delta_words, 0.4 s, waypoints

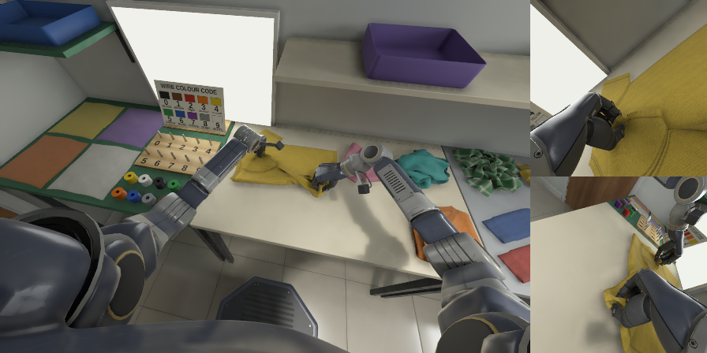R 212 637 386, -1 100 0, -98 -1 20, 0, tips 16 40 121, 16 56 122, 7 43 71, -10 40 63, -21 39 57. L -20 629 550, 0 100 2, -20 2 -98, 1, tips 17 -45 119, 21 -59 123, 4 -63 123, -12 -65 122, -27 -67 109. Base. Head 11 55. Camera 1411, 0 82 57, 100 0 0

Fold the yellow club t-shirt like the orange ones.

R left 1 tipnear 1 tipright 1t500503500i500496500m500500500r500500500l500500499 L right 0 tipnear 1 open 18t499516505i500495503m500498501l500500500 B500500500
